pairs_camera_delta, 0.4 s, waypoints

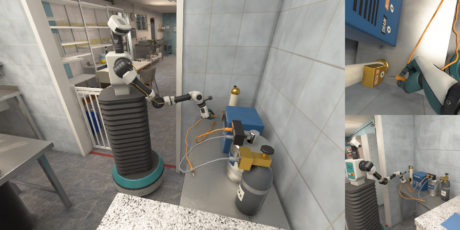R 334 8 1261, 75 25 61, -14 96 -22, 3, tips 15 34 124, 17 60 125, 7 45 63, -10 43 56, -22 42 51. Base. Camera 711, -1 -87 -49

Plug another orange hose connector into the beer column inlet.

position x=+3 y=-1 z=-1 rotation rx=+0.4 ry=-0.5 rz=+0.8 grip=-3 thumb thumb_x=+7 thumb_y=+32 thumb_z=-15 index index_x=+5 index_y=-31 index_z=-16 middle middle_x=+0 middle_y=-1 middle_z=+0 ring ring_x=+0 ring_y=+0 ring_z=+0 little little_x=+0 little_y=+0 little_z=+0 | base forward=+0 left=+0 turn_left=+0.0
